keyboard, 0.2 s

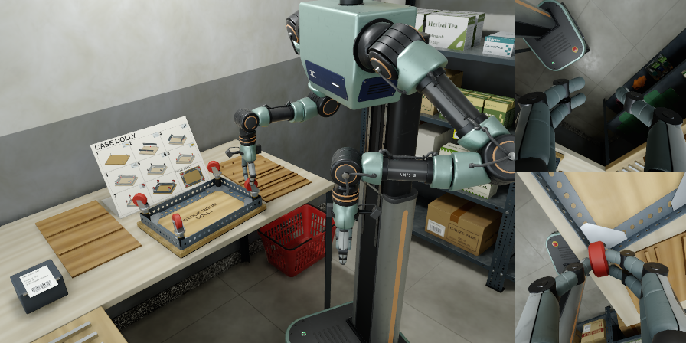R -69 759 1409, 0 100 0, -25 0 97, 15, tips 0 -17 145, 12 13 145, -12 17 146. L 173 679 863, 0 100 0, -20 0 -98, 39, tips 0 29 145, 12 -27 146, -12 -27 146. Base. Camera 895, -3 46 89, 100 6 0

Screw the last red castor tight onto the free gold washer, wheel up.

R> w2 e8 x15 index 0 0 1 middle 0 -1 -1
